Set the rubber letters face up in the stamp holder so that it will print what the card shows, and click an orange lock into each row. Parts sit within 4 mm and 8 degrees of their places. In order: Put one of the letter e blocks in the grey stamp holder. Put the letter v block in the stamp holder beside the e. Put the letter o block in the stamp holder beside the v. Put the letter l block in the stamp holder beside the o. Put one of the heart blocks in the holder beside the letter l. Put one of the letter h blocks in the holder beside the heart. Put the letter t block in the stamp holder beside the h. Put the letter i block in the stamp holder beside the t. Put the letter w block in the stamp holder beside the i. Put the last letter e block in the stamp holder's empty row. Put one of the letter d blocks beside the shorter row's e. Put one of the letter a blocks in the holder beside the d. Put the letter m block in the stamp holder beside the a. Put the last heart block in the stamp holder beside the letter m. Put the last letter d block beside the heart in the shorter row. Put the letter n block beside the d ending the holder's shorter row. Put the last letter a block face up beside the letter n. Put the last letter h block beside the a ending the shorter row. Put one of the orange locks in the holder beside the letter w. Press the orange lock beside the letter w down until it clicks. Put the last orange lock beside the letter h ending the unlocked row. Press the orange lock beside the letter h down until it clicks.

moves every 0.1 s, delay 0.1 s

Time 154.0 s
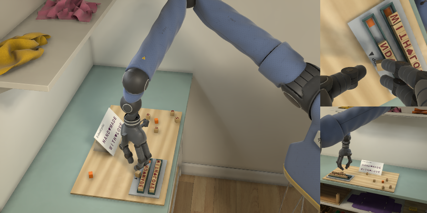C535 R478763533504600495585494447024t500476676i515522678m485522678e527620616

R502498496500450501500e493488482
R502498496501450501500e493487481
R502498496501450501500
R502498496500450501500
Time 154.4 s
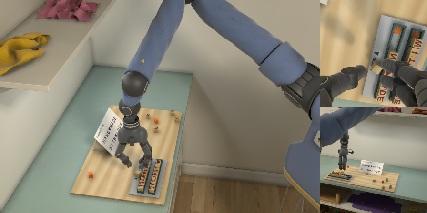C535 R479762532505600500598495520024t500476676i515522678m485523678e525613607

R502498496500450501500
R503499497500450501500
R503498496499450501500
R503498497499452501500
